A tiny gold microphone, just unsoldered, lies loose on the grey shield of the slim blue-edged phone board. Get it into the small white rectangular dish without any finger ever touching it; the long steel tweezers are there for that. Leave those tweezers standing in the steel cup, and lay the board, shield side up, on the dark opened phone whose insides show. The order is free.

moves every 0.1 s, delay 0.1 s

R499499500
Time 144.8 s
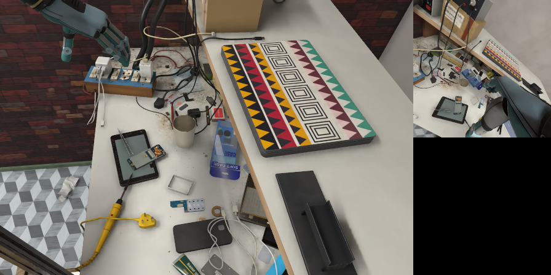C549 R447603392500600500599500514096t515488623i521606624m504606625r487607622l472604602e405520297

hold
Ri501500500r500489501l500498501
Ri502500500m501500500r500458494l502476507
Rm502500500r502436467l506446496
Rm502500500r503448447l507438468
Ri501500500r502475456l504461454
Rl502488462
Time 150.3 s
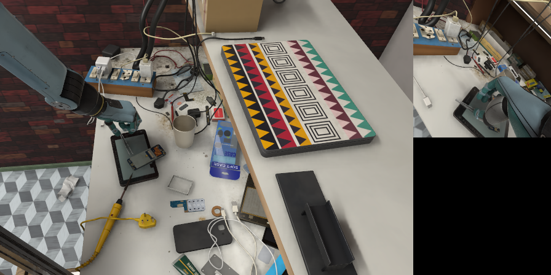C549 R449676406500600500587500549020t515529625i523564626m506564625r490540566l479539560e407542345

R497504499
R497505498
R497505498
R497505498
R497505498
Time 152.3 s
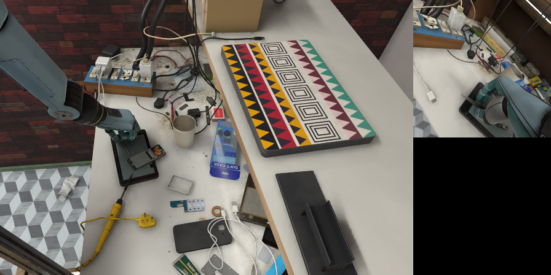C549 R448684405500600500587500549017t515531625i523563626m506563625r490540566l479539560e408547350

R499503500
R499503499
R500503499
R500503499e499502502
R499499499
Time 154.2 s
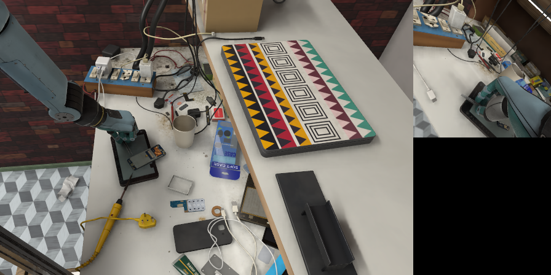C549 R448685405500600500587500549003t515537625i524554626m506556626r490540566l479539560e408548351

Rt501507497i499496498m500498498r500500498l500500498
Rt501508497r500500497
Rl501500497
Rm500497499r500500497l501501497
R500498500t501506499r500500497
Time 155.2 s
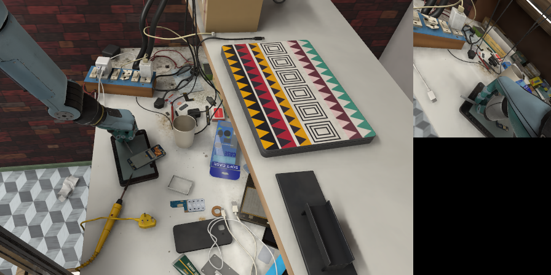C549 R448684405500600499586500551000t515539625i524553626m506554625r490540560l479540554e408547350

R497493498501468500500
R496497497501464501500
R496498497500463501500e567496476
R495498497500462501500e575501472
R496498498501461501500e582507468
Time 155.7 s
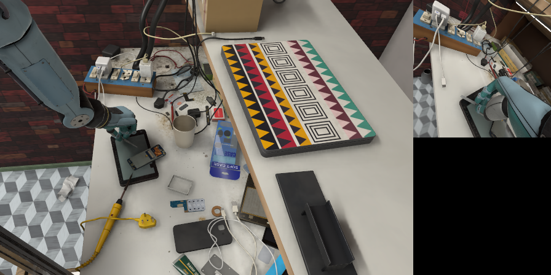C549 R447681404501600500559500581000t515539625i524553626m506554625r490541559l479541554e424543342

R496498498501461501500e586514463
R496498498501461501500e588522459
R497497498501461501500e584527458
R497497499501462501500
R498497499502465501500
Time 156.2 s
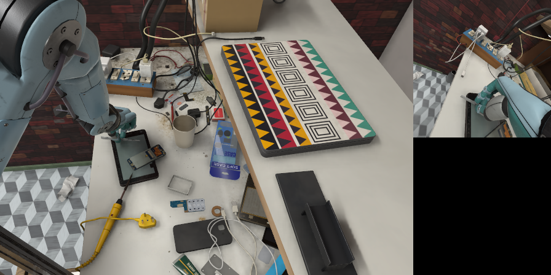C549 R445682403501600499509501600000t515539625i524553626m506554625r490541559l479541554e456548328

R497499499502469501500
R498504499501477501500
R498510499501485501500
R499511500500492501500
R499509500
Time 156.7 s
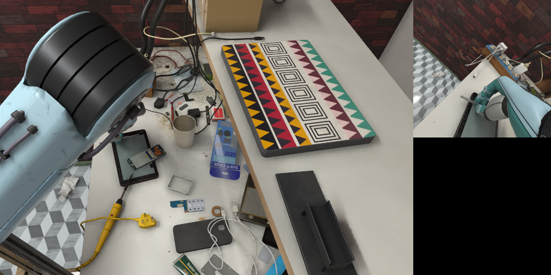C549 R445682403500600500470500595000t515539625i524553626m506554625r490541559l479541554e472557320

hold
Rt501505498i499497499m500498499r500501500
R499500499t500502500i500499500m500499500
Rt500499500i500501500m500501500r500499500
Rr500499500
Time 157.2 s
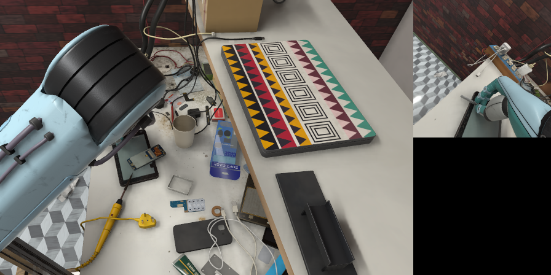C549 R444685403500600500467500594000t515539625i524553626m506555625r490541559l479541554e475560320

Rt500499500i500501500m500501500
Ri500501500m500501500
Rt500498500i500503500m500503500
Rt500494499i500508499m500507499r500500502l500499501
Rt501493499m500508499r500500503
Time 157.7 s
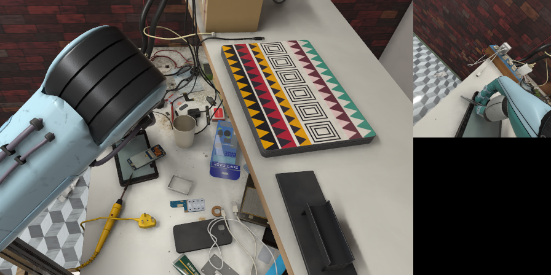C549 R444685403500600500467500594005t514536625i524555626m506557626r490541559l479541554e475560320

Rt501495500m500504500r500500504l500500503
Rt500499500r500501503l500500503
Rt500501500m500498500r500500502
Rm500499500r500500502l500500502
hold
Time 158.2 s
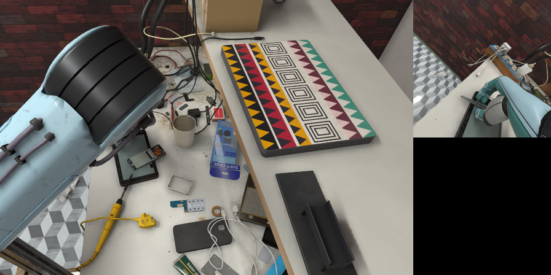C549 R444685403500600500467500594017t515531624i524563625m506563625r490541565l478540558e475560320

Rr500500502l500500501
Rl501499501
hold
R499497500
R499494500
R499489500500504500500t500501500
R499483499501512500500t500505499i499498500m500498499r500500498l500500499e491486493
R498481499501524501500t500501500i500501500m500499500r499500500l500500501e489483492
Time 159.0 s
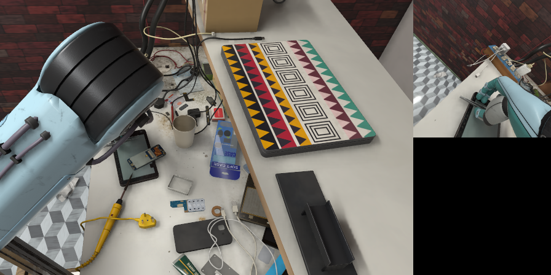C549 R444683403499600500469500595016t515532624i524563625m506563625r490541566l479539559e474559320

R496486497501538502500t500504499i499499500m500498499r500500499l500500499e489487497
R495493497500550502500t500498501i500500501m500500501r500500501l500500501
R494499496500556502500i500499500
R494500496501559502500e480499527
R494500495501560502500t500499500e476501533
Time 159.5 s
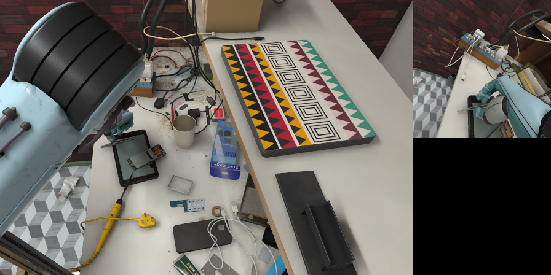C549 R443679403497600502526499596014t515532625i524562625m506562626r490540566l479539560e469554320

R493500495501560502500e472503538
R493500496500560502500
R493501496501560502500
R493501496501561501500
R492500496501561500500
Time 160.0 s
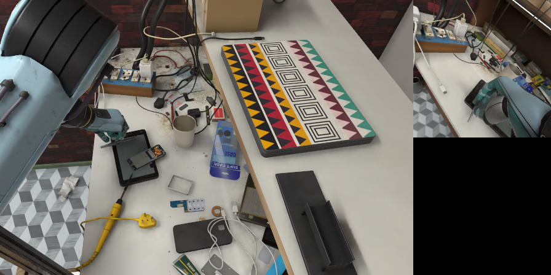C549 R441680402496600507589500545015t515532624i524561625m506562626r490540566l479539560e460556334

R492500497501561499500e479520537
R492500497501557499500e483521532
R493500498501549499500e488520526
R493501498501541499500e479510522
R494501498500536499500e453490519
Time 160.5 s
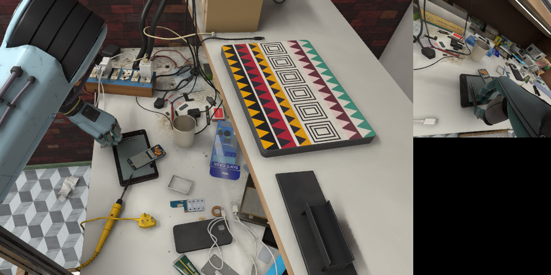C549 R439680401504599509595499469015t515532624i524561625m506562626r490540566l479539560e453563347

R495501498501537499500e426477519
R495499499502540499500e413476518
R495497500503543498500e418485517
R495497500502544499500e429496516
R495497500502542499500e442503515
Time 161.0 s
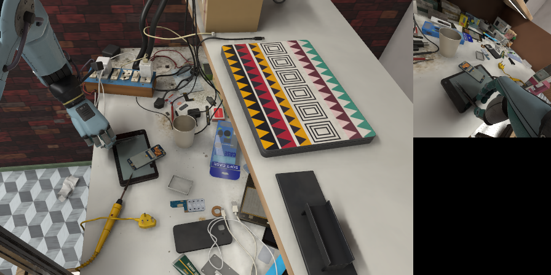C549 R437681400510599507565499424015t515532624i524561625m506562626r490540566l479539560e427557356

R495498500502536500500e455507512
R496499500502528499500e468507509
R497499500501517500500e481506506
hold
hold
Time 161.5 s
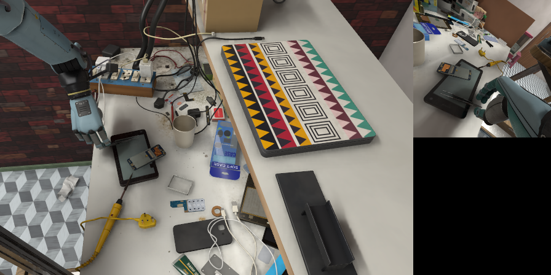C549 R436680400513599504528501404015t515532624i524561625m506562626r490540566l479539560e409559361

hold
hold
R500507497500496500500e493502502
R501513496500492500500e486505505
R501517496500492500500e483507506
R501515497e485508506
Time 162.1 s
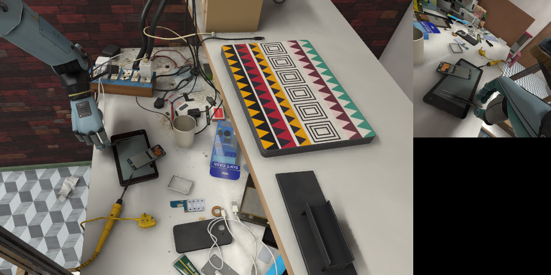C549 R436682400513599505530501404015t515532624i524561625m506562626r490540566l479539560e407560362

hold
R500504499
hold
Rt500502500m500498500
Rt500505500i500496501m500494500
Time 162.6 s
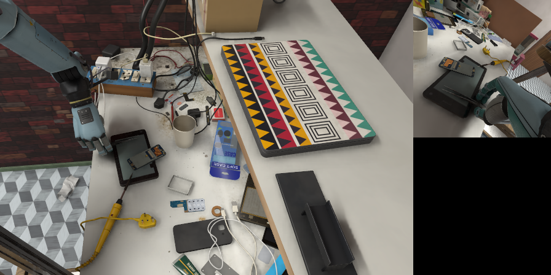C549 R436686399513599505534501406015t515532624i524561625m506562626r490540566l479539560e403562363

Rt500505500
Rt500505500i500495500m500494500
Rt500505500i500494500m500494500
Rt500505500i500493500m500495500
hold
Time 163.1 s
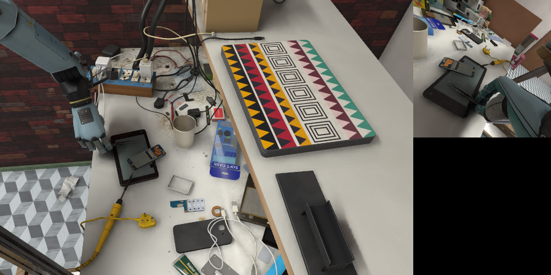C549 R436686399513599505534501406002t515538625i524556626m506553626r490540566l479539560e403562363

Rt500504498i499498498m500498498r500500499l500500499
Rr500500498l500500498
Rr500500497
Rl500500498
hold
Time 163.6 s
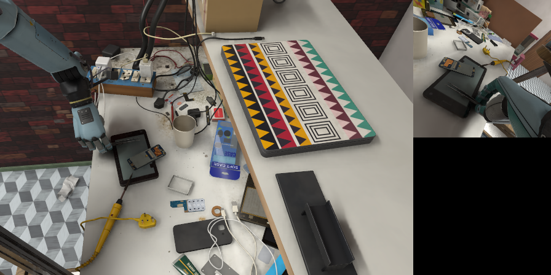C549 R436686399513599505534501406001t515538624i524555625m507553625r490540564l479539558e403562363

hold
R499497499
R500494498e495497498
R503486493499499504500e500489492
R506479486497499509500e507483487
R511476477495499515500e521478482
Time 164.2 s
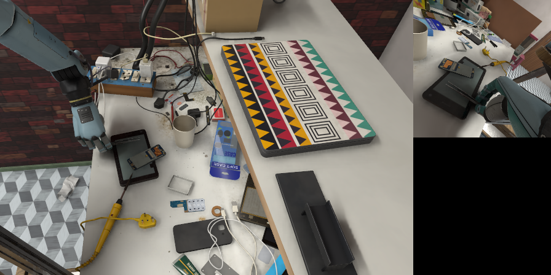C549 R436684398511599505534501406001t515538624i524555625m507553625r490540563l478539557e403561363

R515477471494499518500
R518480469494499520500
R517484470494499519500
R514490477495500516500
R510496483496500511500
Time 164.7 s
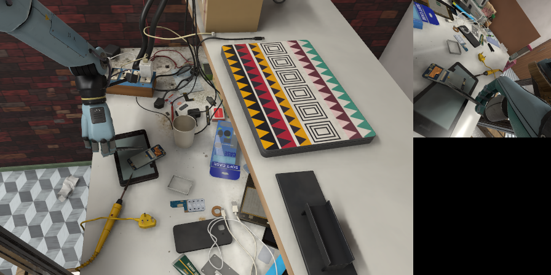C549 R441676387486599497535503406001t515538624i524555625m507553625r490540563l478539557e413553355

R506500491497500507500
R502500495
hold
R499499499500500500500
hold
hold
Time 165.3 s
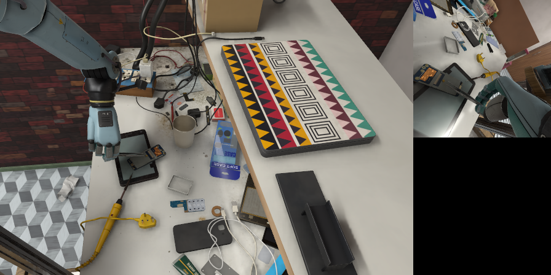C549 R443676383478597494535503406001t515538624i524555625m507553625r490540563l478539557e419552354

R500503500
R501506500
R501506500500499500500
hold
hold
hold
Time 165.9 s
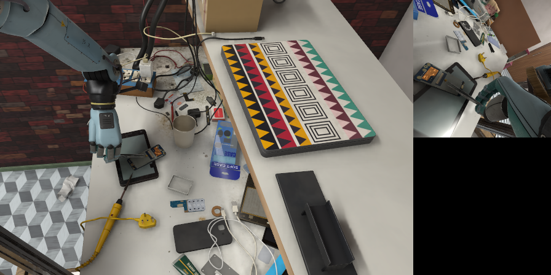C549 R443678384478597494536503407001t515538624i524555625m507553625r490540563l478539557e419554355

R500499498
hold
R502498498
R503498500
R505498501
R505499501
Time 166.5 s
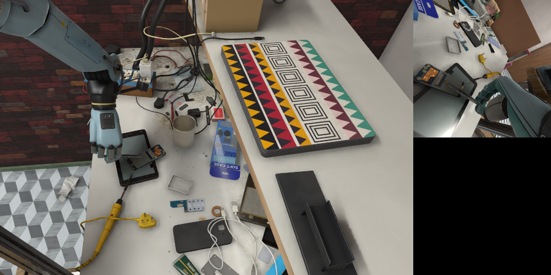C549 R444677383478597494536503407001t515538624i524555625m507553625r490540563l478539557e419553354

R504500501
hold
R501500500
hold
hold
Rt501508498i500497499m499497499r500501499
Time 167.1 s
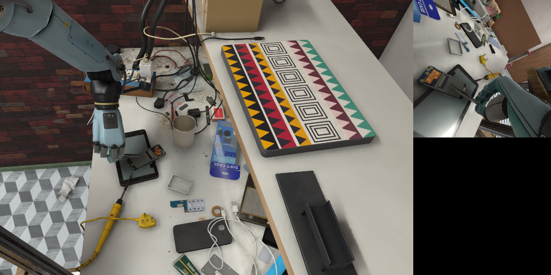C549 R446678384478597494536503407001t515538624i524555625m507553625r490540563l478539557e420554355

Rt502513495i499494498m499494497r500501498l501501498
Rt502517494i498492497m499492496r500500497
Rr500500497l501501498
R500498499i498492497m499491496r499500497l500500498
R500496499l500500498
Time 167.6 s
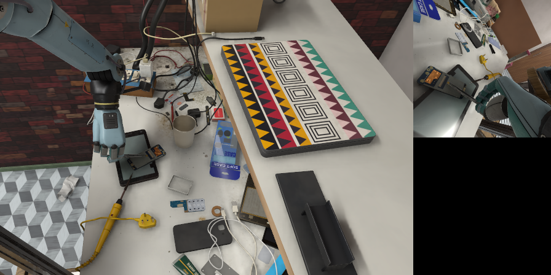C549 R446678384478597494536503407000t515540624i523555625m506553625r490541560l479540555e420554355

R500493499r500501497l500500498
R499490499
R499488499m500492496r500501498l500501498
R499488500
R500491500
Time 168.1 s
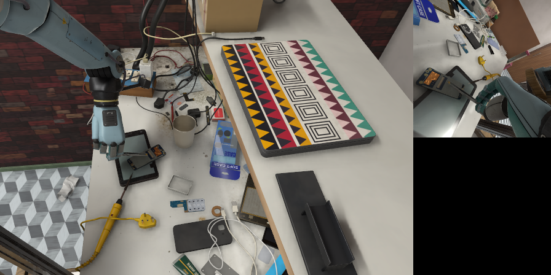C549 R446675384478597494536503407000t515540624i523554625m506552625r490542557l478541552e420553354

Rr500501499l500501499
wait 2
R499499499
hold
R504498494500497500500
R513497486499491502500
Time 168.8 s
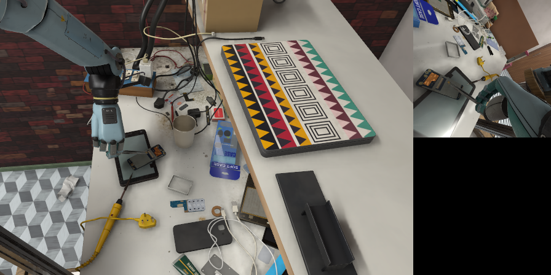C549 R446673384478597494536503407000t515540624i523554625m507552625r490543556l478542551e419552353

R524495476497483503500
R532494468496477504500
R538494464495474505500
R541493463495472505500
R544493464494472505500
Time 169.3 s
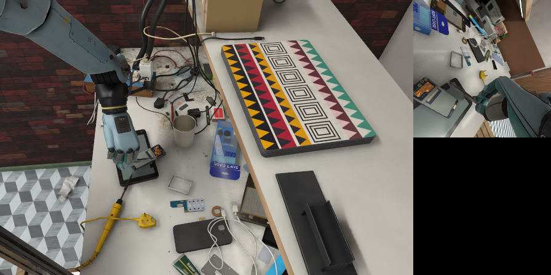C549 R456672373475596484558501419000t515540624i523554625m507552625r490543556l478542551e422548349

R544493465494471505500
R545493467494472505500
R545494469495472504500
R543495472495474504500
R539496476496476503500
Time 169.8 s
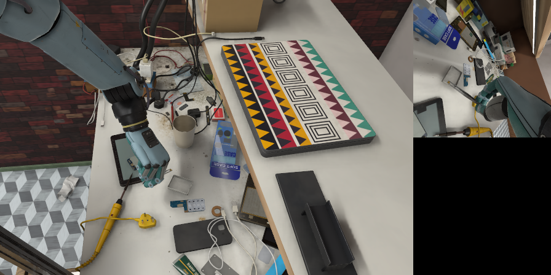C549 R475669359478592467585502448000t515540624i523554625m507552625r490543556l478542551e427544342

R531500481496481503500
R521506487498487502500
R511508493499493501500t500515494
hold
hold
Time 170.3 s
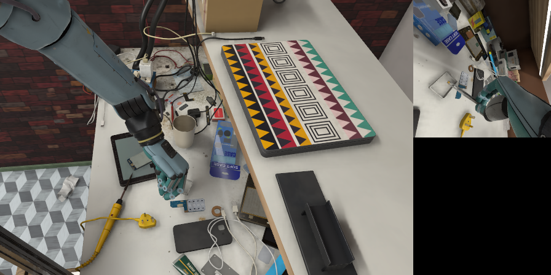C549 R485671352482590460594504467000t515540624i523554625m507552625r490543556l478542551e431543339

R500500499
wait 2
R500504500
R500509500
R500512500
R499511500
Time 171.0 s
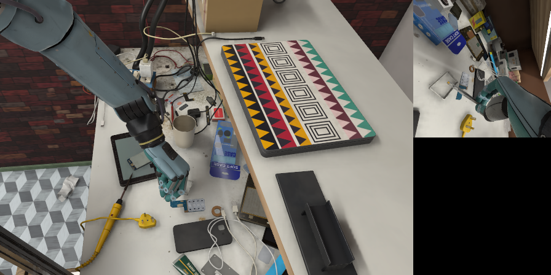C549 R485672352482590459594504467000t515540624i523554625m507552625r490543556l478542551e431544340

hold
R499503499
hold
hold
hold
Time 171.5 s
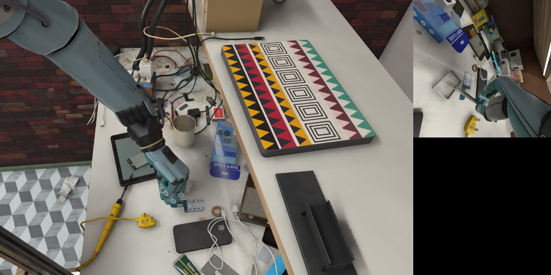C549 R485676352482590460594504467000t515540624i523554625m507552625r490543556l478542551e432546342

Rt500511496i499495498m499494496
Rt500508497i500496499m499495497
Rt500506498i500497499m499496498
Rt500505499m500497499r500500501l501499501
Rt499504499i500498499r500500502l501499502
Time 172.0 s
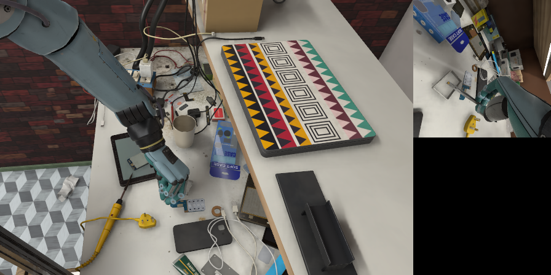C549 R485676352482590460594504467000t515539624i524555625m506553625r490543556l478542551e432546342

Rt499503499m500498499r500499503
R500498500i500499500r500499503l500499503
R500496500t500503499r500499503
R500492500t500503499l500499502
R499488499r500499502l501500502
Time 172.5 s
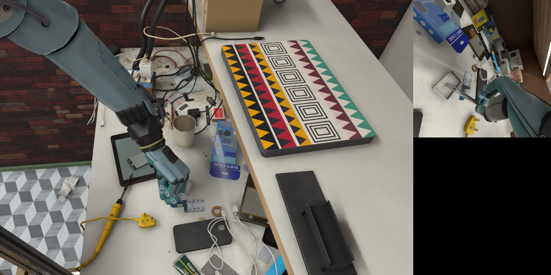C549 R486675352482590460594504467001t515538624i524555626m506553626r490541560l478540554e432546342

R499484499m500498499
R499482499t500502499r500500502l501500501e499489487
R499485499
Rl500499501
R499496500
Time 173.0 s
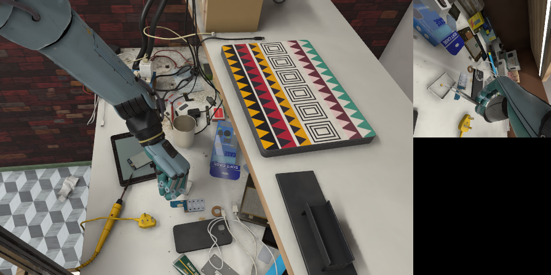C549 R486669352482590460594504467001t515538624i524555626m506553625r490541562l479540556e431543338

hold
hold
R502488513494494500500t501505499
R505477527489488500500i499498499r500500499l500501499
R507466542484482499500
R508462549481480499500
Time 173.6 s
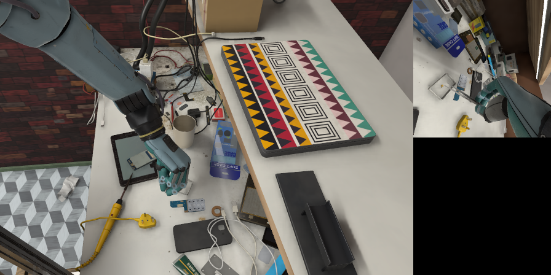C549 R486666355484588455596503472000t515538624i524555626m506553625r490541562l479539557e431543339

R507460554479478499500r499500499l500500499
R507460556478478499500
R506463558478477499500
R505467558479477499500
R504476558479477499500
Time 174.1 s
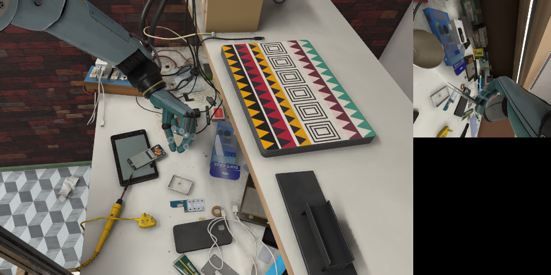C549 R491650375502571430600498501000t515538624i524555625m506553625r490541561l478540555e427548347

R503484558479478498500
R502492554480479498500
R500495550482481499500
R500497540486484499500
R499498530489488499500
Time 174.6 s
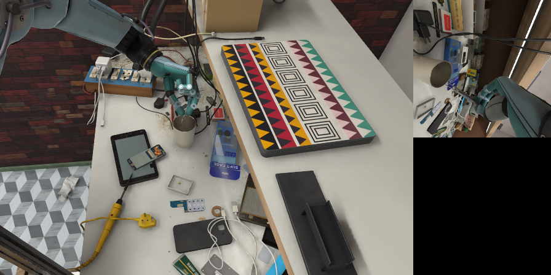C549 R494643397526549417595502531000t515538624i524555625m506553625r490541561l478540555e424559358

R499499518493492499500
hold
hold
hold
hold
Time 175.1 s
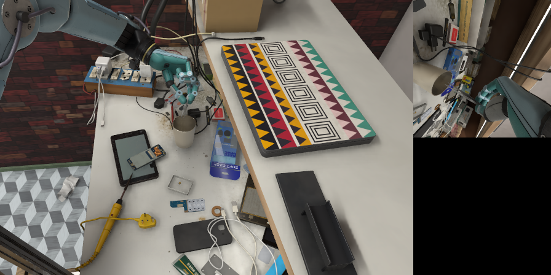C549 R494642406535540415591506541000t515538624i524555625m506553625r490541561l478540555e423564362

R500511499
R501525499
R501538500
R500542499
R499541500e506524513
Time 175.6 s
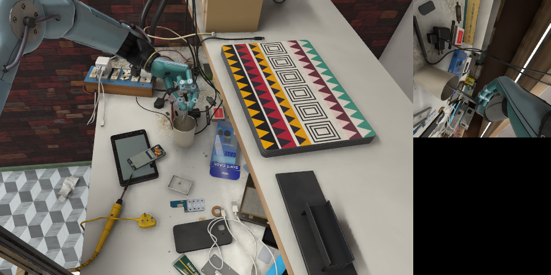C549 R495650406535540415591506541000t515538624i524555625m506553625r490541561l478540555e424568365

R499538499
R499531499
R500523499
R499514499
hold
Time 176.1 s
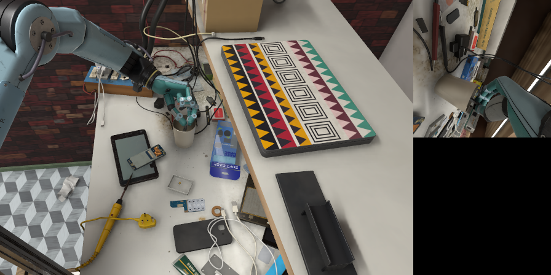C549 R495664406536540416591506541000t515538624i524555625m506553625r490541561l478540555e425576369

hold
hold
hold
Rt500502500i500499500m500499500
Rt500499500i500499500m500499500
Ri500501500m500501500
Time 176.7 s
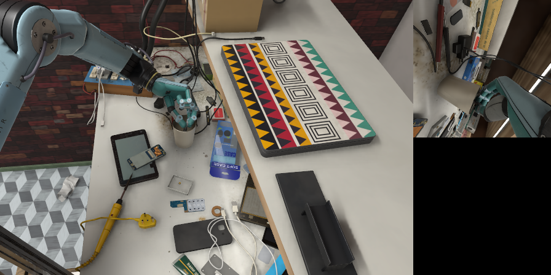C549 R495665406536540416591506541001t515538625i524555626m506553626r490541561l478540555e426578370

hold
Rt500499500i500502500m500502500
Ri500502500m500502500
Rt500495500i500505500m500505500
Rt500492500i500508500m500510500r500500502l500500502
